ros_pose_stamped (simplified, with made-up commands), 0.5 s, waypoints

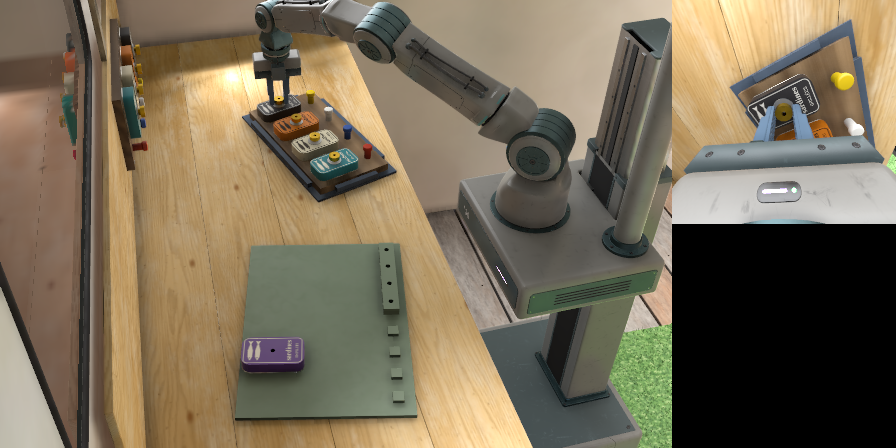R 502 -529 68, 0 0 -100, -100 8 0, 24. Base. Camera 767 1180 1174, -17 -73 -66, -97 24 -1
pose: {position: {x: 0.5017, y: -0.5294, z: 0.0682}, orientation: {x: -0.676, y: 0.737, z: 0.000, w: 0.002}}
gripper: {position: 0.0239}
base: {forward: 0.0000, left: 0.0000, turn_left: 0.000}

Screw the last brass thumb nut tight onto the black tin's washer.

pose: {position: {x: 0.5014, y: -0.5285, z: 0.0675}, orientation: {x: -0.196, y: 0.981, z: 0.004, w: 0.002}}
gripper: {position: 0.0202}
